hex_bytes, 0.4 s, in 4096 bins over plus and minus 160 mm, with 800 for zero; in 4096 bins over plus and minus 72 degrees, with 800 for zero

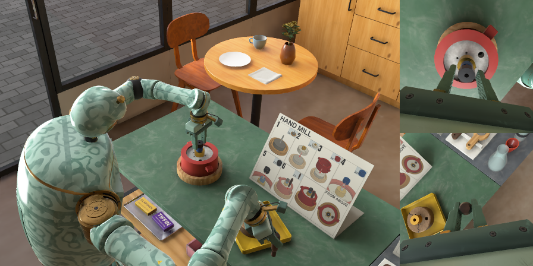R 225 1044 869, 55 83 4, 9 -1 -100, 21. L -1 1129 1431, 1 100 1, -63 1 -78, 42. Base. Camera 2034, 0 60 80, 100 0 0

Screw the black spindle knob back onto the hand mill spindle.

800800800800800800FFF7FA7FA7FE7F580224A9E6800800800
